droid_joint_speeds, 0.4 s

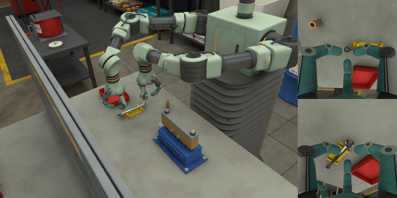R joints 99 31 -110 80 -107 91 -78, 578 -206 87, 0 0 -100, 14 -99 0, 33, tips 0 -24 132, 21 12 132, -21 12 132. L joints 92 -15 -97 75 -116 99 93, 422 -186 88, -1 0 -100, 83 56 -1, 26, tips 0 21 132, 18 -10 133, -18 -10 132. Torso joints 325. Base. Camera 893 621 777, -40 -69 -60, -83 55 -7

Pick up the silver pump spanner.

[-0.04, 0.04, -0.04, 0.06, -0.01, -0.09, -0.39, 0.77, 0.000, 0.000, 0.000, 0.000, 0.000, 0.000, 0.000, 0.000, 0.000, -0.10, -0.13, -0.01, -0.20, -0.06, 0.00, 0.44, 0.82, 0.000, 0.000, 0.000, 0.000, 0.000, 0.000, 0.000, 0.000, 0.000, 0.000, 0.000, 0.000, 0.000]
